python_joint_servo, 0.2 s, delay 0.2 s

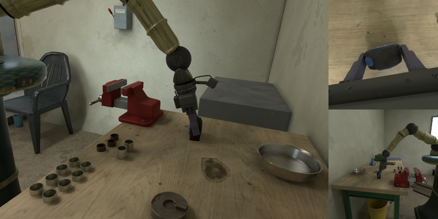R joints -31 61 -13 81 20 20 -4, 667 244 37, 33 7 -94, 22 -98 0, 71. Torso joints 799. Camera 766 -424 320, -28 90 -33, 94 32 7
arm.servo_j([-0.540, 1.069, -0.232, 1.412, 0.347, 0.354, -0.064])
arm.gripper.move(0.071)
torso.move(0.799)

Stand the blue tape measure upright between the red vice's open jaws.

arm.servo_j([-0.574, 0.980, -0.268, 1.456, 0.338, 0.409, -0.031])
arm.gripper.move(0.061)
